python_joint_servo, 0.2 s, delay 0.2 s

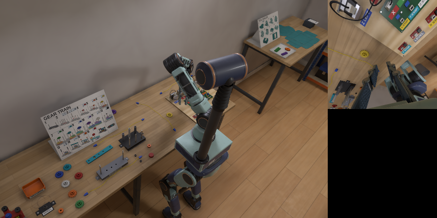R joints -14 51 -59 107 41 75 -27, 363 -164 142, -30 24 -92, -61 -79 0, 32. Torso joints 394. Base. Camera -479 892 1384, 49 -51 -71, -65 -76 9
arm.servo_j([-0.240, 0.885, -1.023, 1.864, 0.721, 1.314, -0.468])
arm.gripper.move(0.032)
torso.move(0.394)
base.move(0.000, 0.000, 0.000)

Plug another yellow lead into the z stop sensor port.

arm.servo_j([-0.416, 0.969, -0.881, 1.774, 0.546, 1.443, -0.544])
